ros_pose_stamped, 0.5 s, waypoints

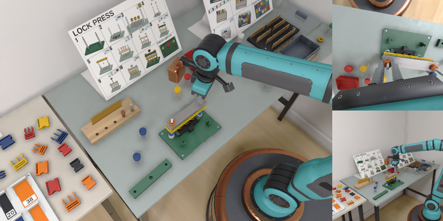R 469 -37 130, 0 0 -100, -1 100 0, 20. Camera 304 525 949, 26 -47 -84, -88 -48 0
pose: {position: {x: 0.4687, y: -0.0371, z: 0.1305}, orientation: {x: 0.007, y: -1.000, z: -0.001, w: 0.000}}
gripper: {position: 0.0197}

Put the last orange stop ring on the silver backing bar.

pose: {position: {x: 0.4685, y: -0.0367, z: 0.1187}, orientation: {x: 0.007, y: -1.000, z: -0.001, w: 0.000}}
gripper: {position: 0.0000}
